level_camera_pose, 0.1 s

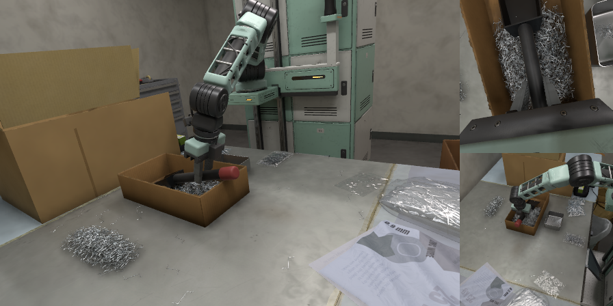R -116 310 718, -24 95 18, 60 0 80, 28. Camera 394, -4 33 94, 99 13 0
R471578430476595518560500580028

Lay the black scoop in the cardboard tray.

R471578430476595518560500580060
